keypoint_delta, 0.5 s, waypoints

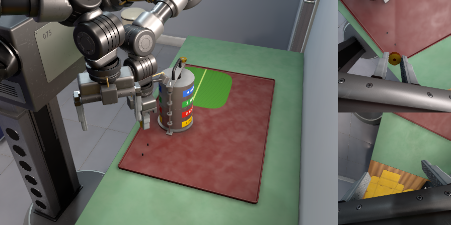R -127 506 577, 0 100 0, 96 0 29, 110. L -75 719 806, 0 100 0, 43 0 -90, 26. Base. Camera 867, 0 64 77, 100 -1 0

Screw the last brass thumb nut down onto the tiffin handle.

R500500500 L539399545500499537499499464 B500500500
